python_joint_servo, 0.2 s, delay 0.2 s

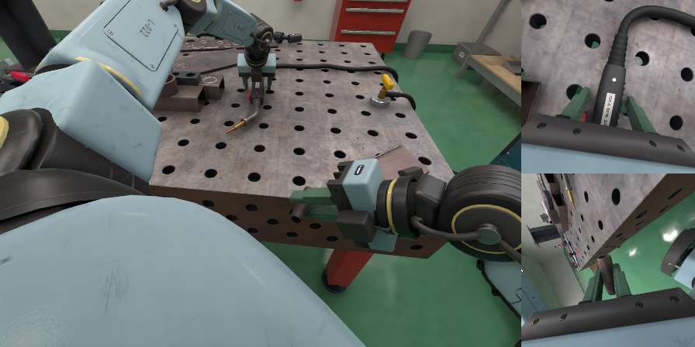R joints 58 6 -69 111 -101 61 74, 258 194 89, -26 78 -56, 18 -53 -83, 19. L joints -67 128 22 52 -64 42 43, 539 670 16, 29 35 -89, 77 -64 0, 65. Torso joints 104. Camera 71 63 386, 43 54 -72, 78 -62 0
right.servo_j([1.021, 0.103, -1.203, 1.934, -1.767, 1.069, 1.288])
right.gripper.move(0.019)
left.servo_j([-1.165, 2.241, 0.380, 0.905, -1.117, 0.741, 0.751])
left.gripper.move(0.065)
torso.move(0.104)

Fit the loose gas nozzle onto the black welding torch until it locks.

right.gripper.move(0.000)
left.gripper.move(0.010)
